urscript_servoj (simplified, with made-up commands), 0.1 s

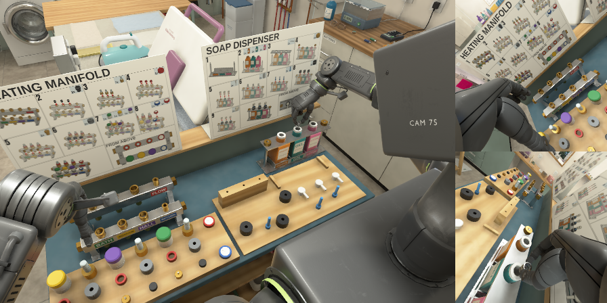R joints 83 38 -96 32 134 -80 -94, 616 -341 173, 0 0 -100, 17 99 0, 4, tips 13 28 104, 13 51 105, 5 38 54, -9 35 48, -18 35 44. L joints 137 97 -117 135 77 -79 39, 401 347 332, 0 0 -100, -100 0 0, 81, tips 13 10 103, 18 -89 104, 3 -90 105, -11 -90 102, -24 -88 86. Torso joints 833. Base. Camera 17 250 794, 64 -33 -69, -45 -89 1
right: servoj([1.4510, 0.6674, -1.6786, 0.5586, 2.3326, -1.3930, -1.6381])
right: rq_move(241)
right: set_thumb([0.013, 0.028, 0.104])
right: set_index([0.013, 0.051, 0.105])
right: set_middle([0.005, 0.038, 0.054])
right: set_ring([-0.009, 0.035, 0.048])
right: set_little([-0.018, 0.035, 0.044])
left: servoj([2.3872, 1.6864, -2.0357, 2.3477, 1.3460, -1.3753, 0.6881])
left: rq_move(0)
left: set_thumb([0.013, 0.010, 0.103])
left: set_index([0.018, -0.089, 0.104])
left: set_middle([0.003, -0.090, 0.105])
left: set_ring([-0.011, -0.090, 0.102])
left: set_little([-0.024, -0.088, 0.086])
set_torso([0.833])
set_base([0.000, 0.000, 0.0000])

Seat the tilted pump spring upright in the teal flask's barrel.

right: servoj([1.4553, 0.6907, -1.6816, 0.6037, 2.3302, -1.3872, -1.6154])
right: rq_move(255)
right: set_thumb([0.014, 0.032, 0.102])
right: set_index([0.014, 0.047, 0.103])
right: set_middle([0.005, 0.037, 0.055])
right: set_ring([-0.008, 0.035, 0.048])
set_base([0.000, 0.000, -0.0002])
